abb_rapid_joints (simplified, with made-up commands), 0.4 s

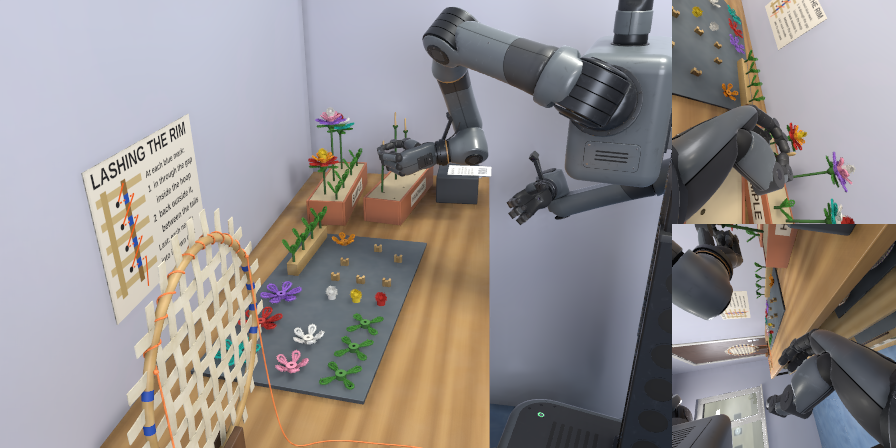R joints -43 15 -10 111 -75 83 -160, 217 -57 941, -34 83 44, 64 55 -53, 50, tips 17 13 124, 27 79 125, 6 80 125, -16 80 121. L joints 112 13 -118 97 -137 98 69, 578 5 1040, 97 -22 6, -23 -91 34, 0, tips 17 -37 108, 24 -50 109, 6 -44 68, -13 -42 60. Torso joints 683. Base. Camera -25 1328 1491, 45 -79 -41, -88 -47 -5
T_ROB_R: MoveAbsJ [-43.3,15.3,-10.1,110.8,-75.3,82.6,-160.2], v10, fine, tool0;
T_ROB_R: g_MoveTo 50.0;
T_ROB_R: Set_thumb [17.2,13.4,123.8];
T_ROB_R: Set_index [26.5,79.5,124.8];
T_ROB_R: Set_middle [5.6,80.2,124.7];
T_ROB_R: Set_ring [-15.6,80.3,121.2];
T_ROB_L: MoveAbsJ [112.1,13.5,-118.2,97.5,-136.7,97.8,68.8], v10, fine, tool0;
T_ROB_L: g_MoveTo 0.0;
T_ROB_L: Set_thumb [17.3,-36.9,107.8];
T_ROB_L: Set_index [24.2,-50.5,109.4];
T_ROB_L: Set_middle [5.6,-44.1,68.4];
T_ROB_L: Set_ring [-13.4,-41.7,60.5];
Set_torso [682.7];
Set_base [0.0,0.0,0.0];

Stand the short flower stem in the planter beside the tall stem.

T_ROB_R: MoveAbsJ [-43.2,15.3,-10.1,110.8,-75.3,82.6,-160.2], v10, fine, tool0;
T_ROB_R: g_MoveTo 50.3;
T_ROB_R: Set_thumb [17.2,12.8,123.8];
T_ROB_R: Set_index [26.6,79.0,124.8];
T_ROB_R: Set_middle [5.6,80.7,124.7];
T_ROB_R: Set_ring [-15.9,79.8,121.1];
T_ROB_L: MoveAbsJ [111.5,13.0,-118.4,96.9,-136.9,97.7,69.0], v20, fine, tool0;
T_ROB_L: g_MoveTo 0.5;
T_ROB_L: Set_thumb [18.5,-39.8,106.5];
T_ROB_L: Set_index [24.2,-45.4,106.0];
T_ROB_L: Set_middle [5.6,-44.1,67.6];
T_ROB_L: Set_ring [-13.5,-41.7,60.6];
